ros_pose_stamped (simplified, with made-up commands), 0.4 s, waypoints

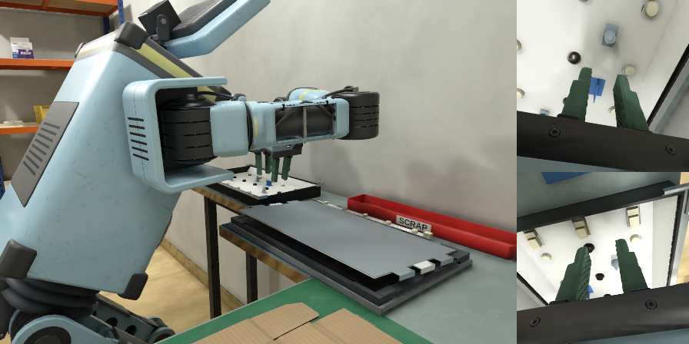R 489 -12 81, 2 20 -98, -100 7 -1, 29. L 565 157 60, 0 0 -100, 100 -7 0, 26. Base. Camera -221 -806 332, 61 77 -22, 78 -62 -2
right_pose: {position: {x: 0.4893, y: -0.0124, z: 0.0805}, orientation: {x: -0.679, y: 0.727, z: 0.065, w: 0.076}}
right_gripper: {position: 0.0286}
left_pose: {position: {x: 0.5651, y: 0.1568, z: 0.0601}, orientation: {x: 0.732, y: 0.681, z: -0.001, w: 0.000}}
left_gripper: {position: 0.0256}
base: {forward: 0.0000, left: 0.0000, turn_left: 0.000}

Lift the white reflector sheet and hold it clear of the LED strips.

right_pose: {position: {x: 0.4924, y: -0.0657, z: 0.0875}, orientation: {x: -0.680, y: 0.726, z: 0.066, w: 0.075}}
left_pose: {position: {x: 0.5621, y: 0.1256, z: 0.0604}, orientation: {x: 0.732, y: 0.681, z: -0.001, w: 0.000}}
base: {forward: 0.0001, left: -0.0001, turn_left: 0.000}
